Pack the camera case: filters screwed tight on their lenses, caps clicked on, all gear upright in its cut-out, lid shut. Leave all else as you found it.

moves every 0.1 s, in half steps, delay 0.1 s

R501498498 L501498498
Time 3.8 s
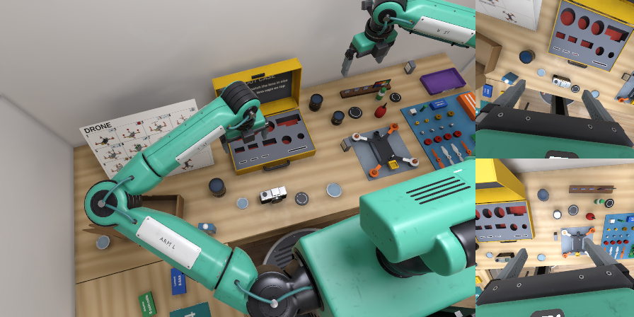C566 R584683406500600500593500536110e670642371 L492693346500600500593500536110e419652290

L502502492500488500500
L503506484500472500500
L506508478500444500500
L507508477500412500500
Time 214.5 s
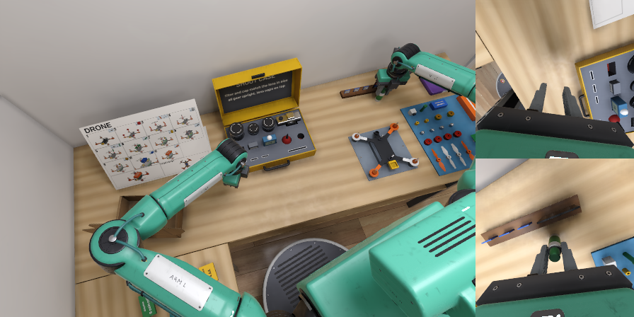C566 R634762437499600500600501499025e682681359 L483739333501600500527500596032e423658266

R479464488
R449454471501504498500
R421456453498508499500
R401462443500512500500
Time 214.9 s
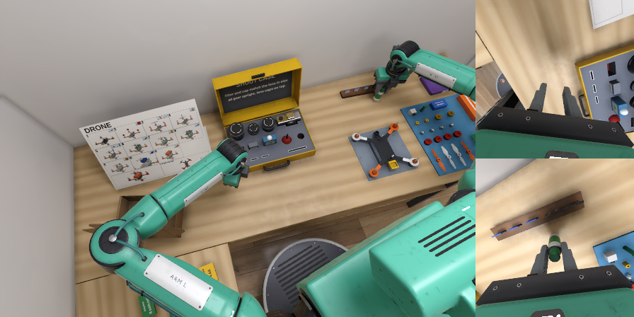C566 R629756434499600501600501498025e682680359 L483739333501600500527500596032e423658266

R394470440500516500500
R390476438500520500500e468496525
R390478438499522502500
R390478438499524502500
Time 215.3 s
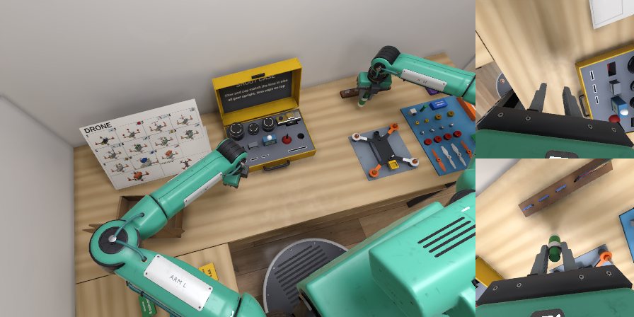C566 R608750422500600501599500487025e678679362 L483739333501600500527500596032e423658266

R392478439499524502500
R392478439500526500500
R392480439500526500500
R390480438500524500500
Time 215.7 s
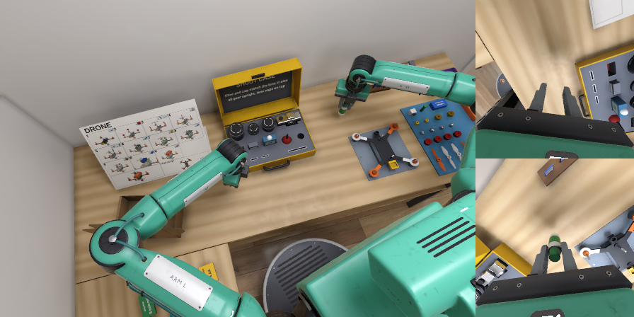C566 R585746410499600501595501469025e669680368 L483739333501600500527500596032e423658266

R390480438499522502500e421502535
R390484438500520500500e417498533
R394488440502516501500
R403500444500510500500
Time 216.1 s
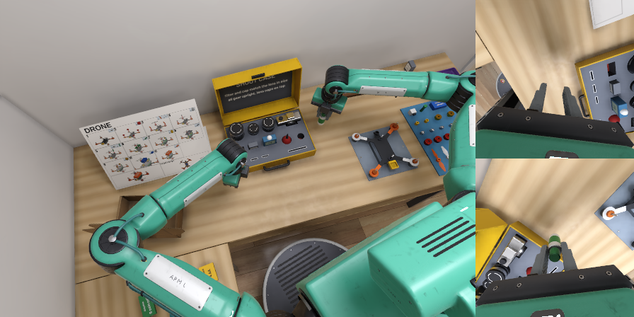C566 R562742397500600501589501454025e653680375 L483739333501600500527500596032e423658266

R419512452499506502500
R450522469
R480524486
R497514496
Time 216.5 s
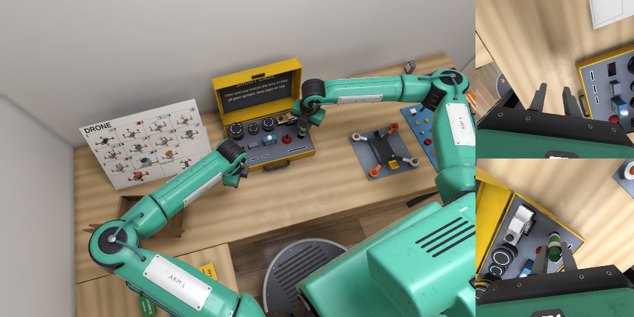C566 R545745388499600501586501449025e638683379 L482739333501600500527500596032e423658266

hold
hold
R501498498
hold
hold
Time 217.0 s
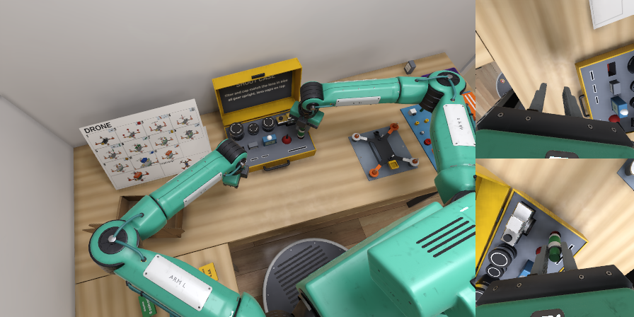C566 R544747388499600501586501450025e638684379 L482739333501600500527500596032e423658266

hold
R504500497
hold
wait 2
R500506500
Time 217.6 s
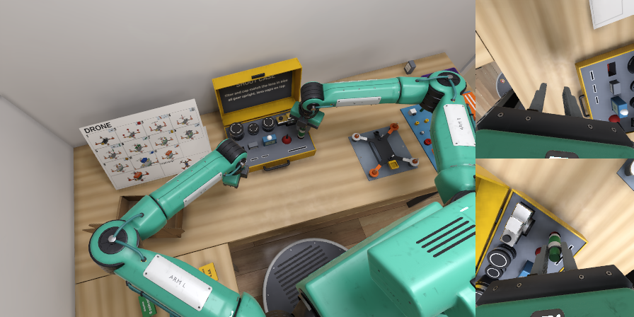C566 R545747388499600501586501450025e638684379 L482739333501600500527500596032e423658266

R500516500501500498500
R501522498
R501526498
R501536498
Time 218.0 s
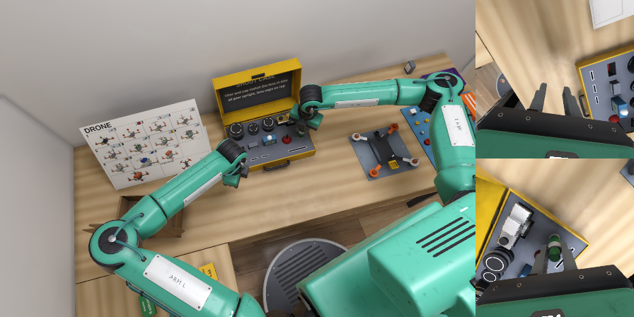C566 R544751388500600501586501450025e637686379 L482739333501600500527500596032e423658266

R501544498
R501536498
R501520498
R501508498
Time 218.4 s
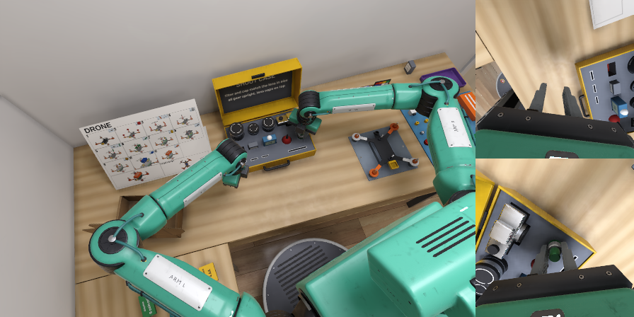C566 R544759388500600501586501450025e637689378 L482739333501600500527500596032e423658266

hold
hold
hold
R499498497500500500510
R499498497500500500509
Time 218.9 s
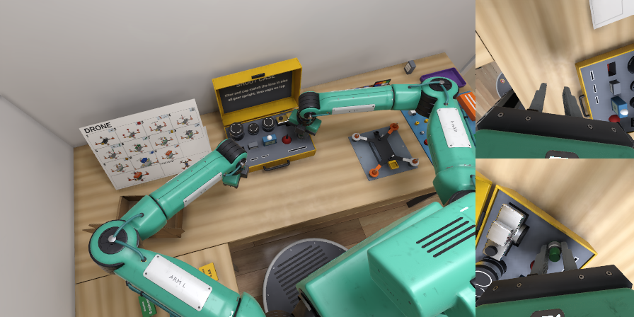C566 R545760388500600501586501450025e637690378 L482739333501600500527500596032e423658266

hold
hold
R501490498 L496498485
R501476498 L487498463
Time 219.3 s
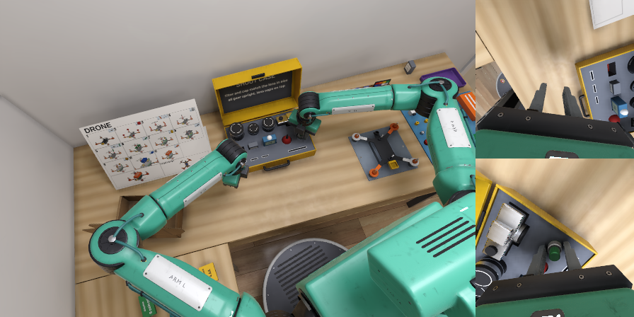C566 R544760388500600501586501450034e637690378 L482739333501600500527500596032e423658266

R501458498 L477498433
R502446496 L467498407
R513446511500504500500 L467498407
R535456534500506500500 L477498433
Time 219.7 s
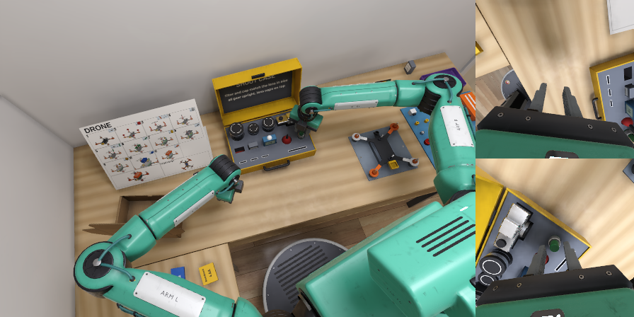C566 R545751388500600501586501449034e637687379 L477739318501600500527500596032e417658254

R560472560498514499500 L489498464
R578488577498524499500
R587500586500534500488e553490486
R589506587502542501500e549492486
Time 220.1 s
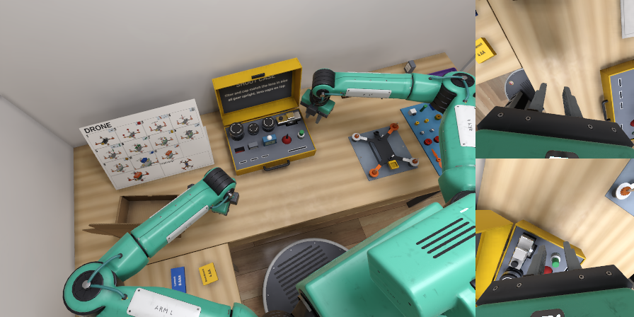C566 R558746401500600500579500438034e646683377 L475739311501600500527500596032e414659245

R587508586500548500500e542496487 Le500494504
R586510584500552500500
R585510585500552500500
R587512586502548501500
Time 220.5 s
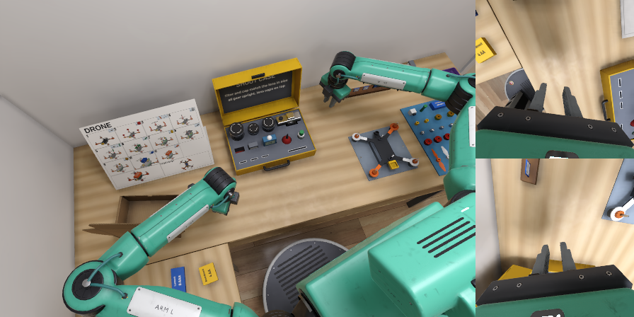C566 R576749420500600500552500415022e656682374 L475739311501600500527500596032e414658245

R585514585503544499500
R586520584501538498500
R575528574500528500500
R560536560502516501500
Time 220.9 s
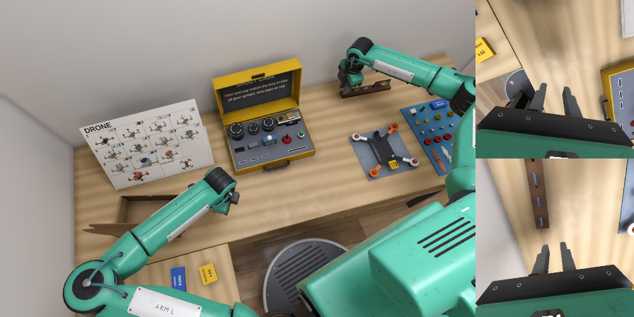C566 R594753438500600500524500403022e660683372 L475739311501600500527500596032e415658245

R539538539503508499500
R517534515
R502522501
R497510496
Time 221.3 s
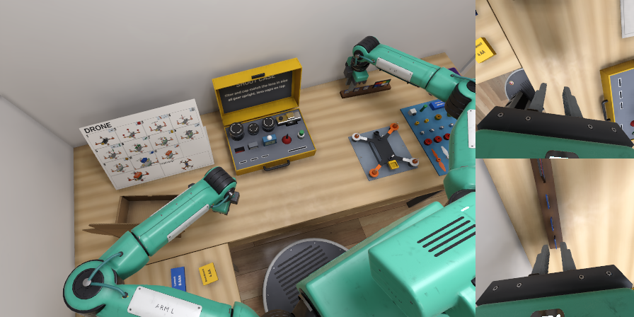C566 R601761445500600500519500402022e658687372 L475739311501600500527500596032e415658245

hold
R499498497
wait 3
R499496497
hold
R499496497
hold
hold
R499506497
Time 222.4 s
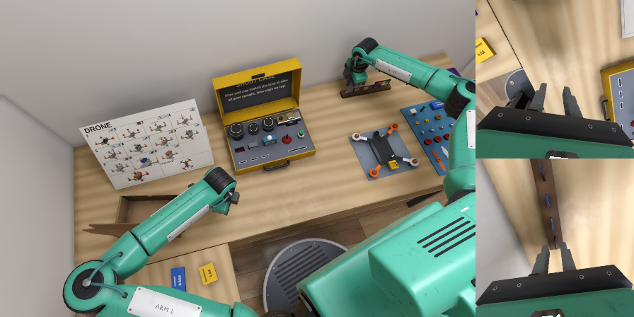C566 R601761445500600501519501402022e658687372 L475739311501600500527500596032e415658245

R500516496
R500520496
R499516497
R499512497
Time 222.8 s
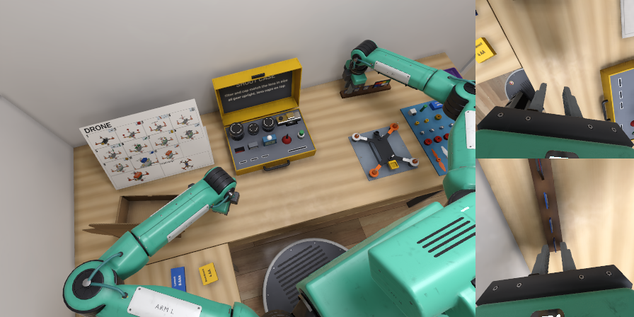C566 R601764445500600501519501402022e657688372 L475739311501600500527500596032e415658245

R501508498
hold
hold
R500498496500500500478
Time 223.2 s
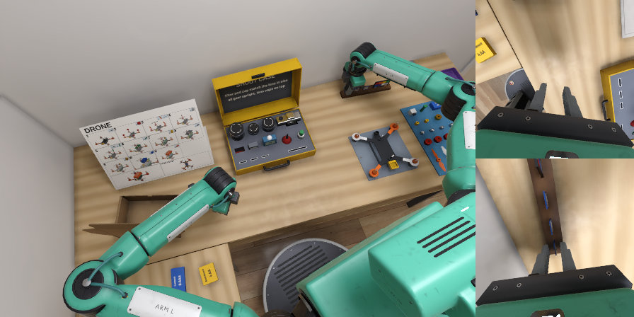C566 R600767445500600501519501402022e656689372 L475739311501600500527500596032e415658245

hold
hold
hold
hold
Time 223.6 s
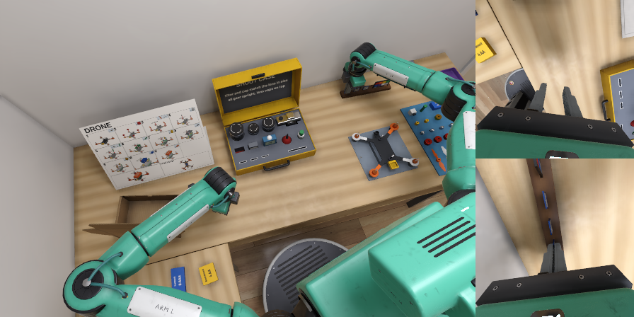C566 R600767445500600500519500402001e657689372 L475739311501600500527500596032e415658245

hold
R501482498
R501464498
R497448496
R488442488
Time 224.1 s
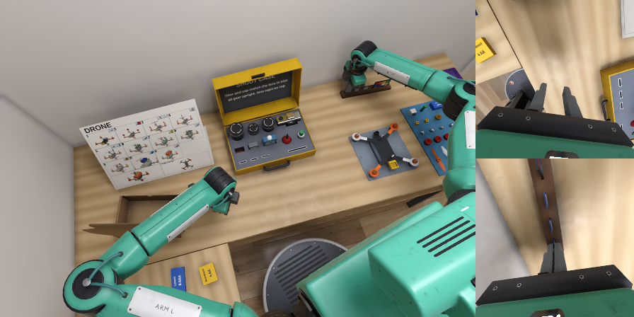C566 R601764445500600501519501402001e657688372 L475739311501600500527500596032e415658245

R460442468e500474504
R434448444
R415458428
R409468421
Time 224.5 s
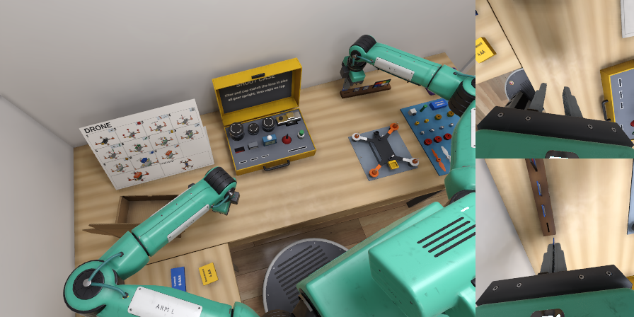C566 R593752439500600501519501402001e659683373 L475739311501600500527500596032e415658245

R405474417
R405478417500498500500
R404480418499496502500
R406480419497496501500
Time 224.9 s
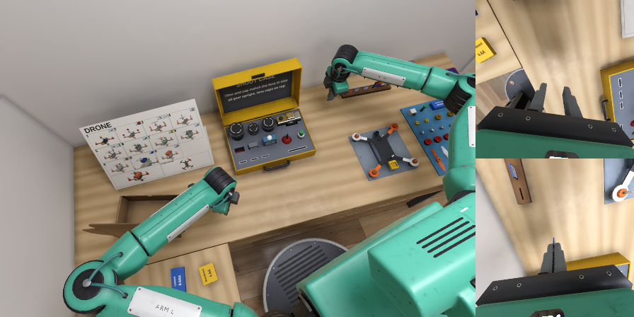C566 R574747422500600501519501402001e654682375 L475739311501600500527500596032e415658245

R404478418e440498518
R404478418500498500500e433494519
R407480417500496500500
R407480417
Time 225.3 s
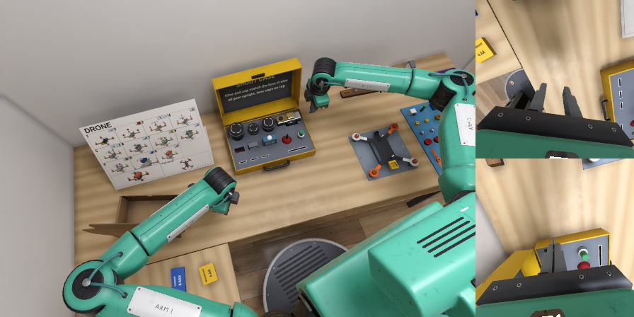C566 R553743406500600501521501402001e643682378 L475739311501600500527500596032e415658245

R404478418
R406480419500498500500
R406484419
R406490419500498500500
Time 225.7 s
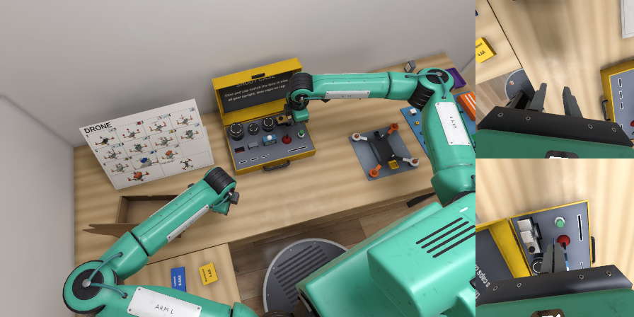C566 R533739389500600501523501403001e627682381 L475739311501600500527500596032e415658245

R408506420500498500500
R413522423499498502500 L501498498
R432548438499498502500
R454566458
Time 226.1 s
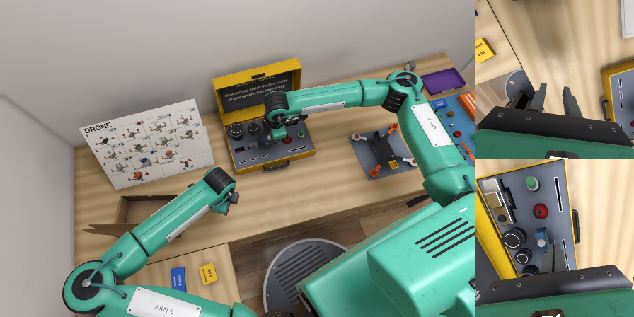C566 R514740372500600501525500403001e607684380 L474739311501600500527500596032e415658245

R479560479
R495540493
R503518499
R503506499
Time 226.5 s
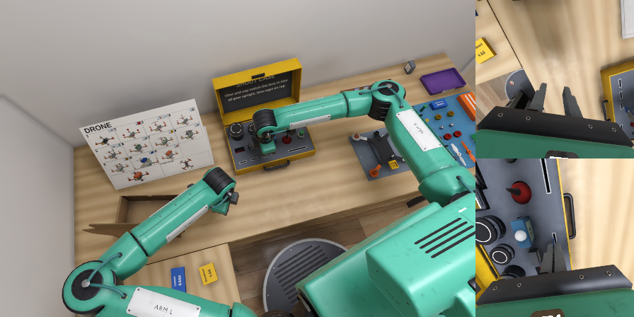C566 R507752366500600500525500403001e600691377 L474739311501600500527500596032e414658245

hold
hold
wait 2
R504498500
R506498501
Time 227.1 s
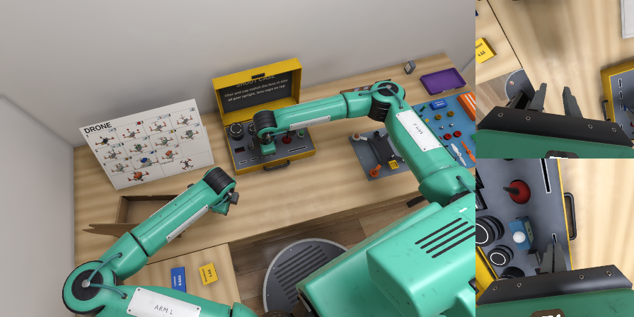C566 R507753366500600500525500403001e600691377 L474739311501600500527500596032e414658245

hold
hold
hold
R502508496
R502516496
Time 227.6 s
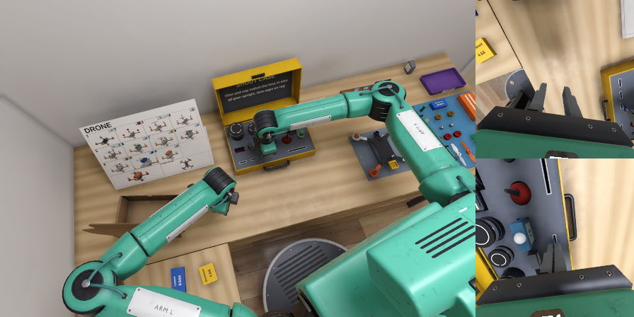C566 R508753367500600500525500403001e600691377 L474739311501600500527500596032e414658245

R502520496
R503520499
R503520499
R503518499
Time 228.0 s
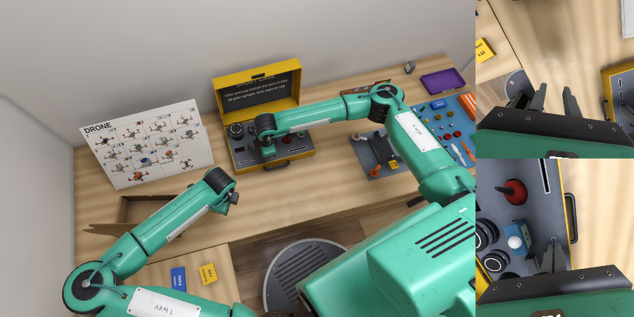C566 R508758366500600500525500403001e600693377 L474739311501600500527500596032e414658245

hold
hold
hold
R503500499500500500512
hold
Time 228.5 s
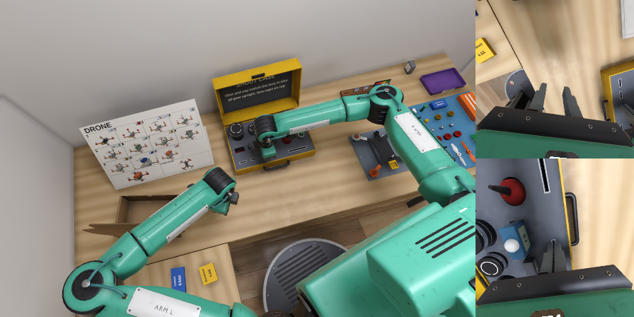C566 R508760366500600500525500403001e600694377 L474739311501600500527500596032e414658245

hold
hold
R501488498
R501472498
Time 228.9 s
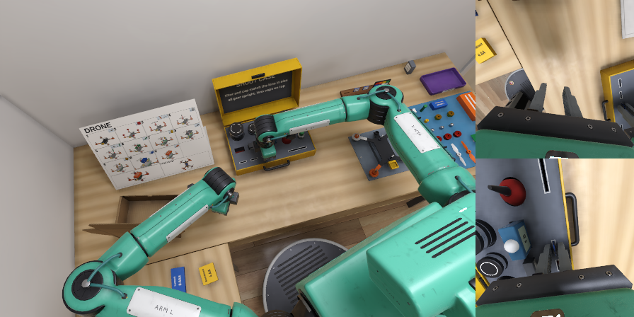C566 R508760366500600500525500403013e600695377 L474739311501600500527500596032e414658245

R509448504502500501509
R520424514
R544420532
R570436553
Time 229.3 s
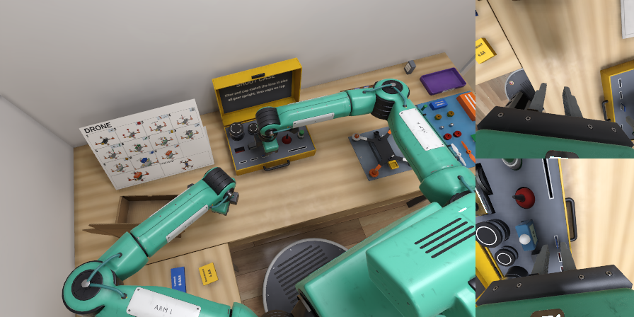C566 R510748368500600501525501403022e602690378 L474739311501600500527500596032e414658245

R593462569498502499500e590472512
R601482575e597478507
R603498576500502500500
R601508575500502500500
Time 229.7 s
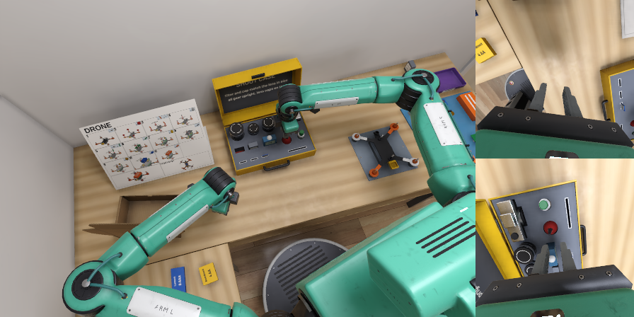C566 R529741383500600501524501403022e620683381 L475739311501600500527500596032e414658245

R601512575500504500500
R601514575
R601512577
R601512577501502498500
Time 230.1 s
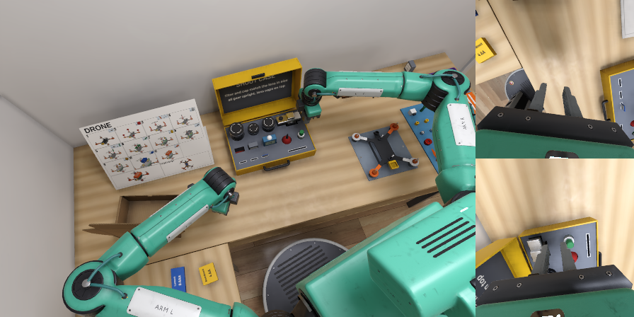C566 R550744399499600500523501403022e640683379 L475739311501600500527500596032e414658245

R601512575501504498500
R601514575500504500500
R601512575500504500500
R600512574
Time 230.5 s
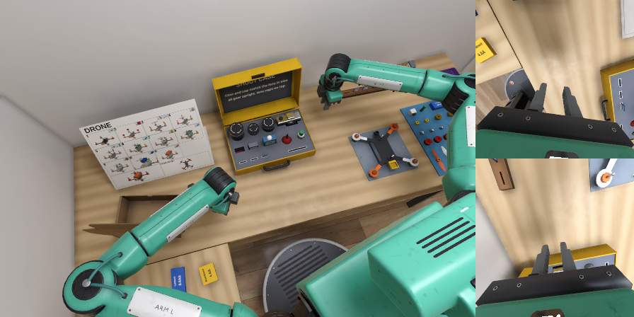C566 R571747416500600500520500402022e654683375 L475739311501600500527500596032e414658245

R600512574e533492487
R600514574500502500500
R599514576
R600520574503502499500
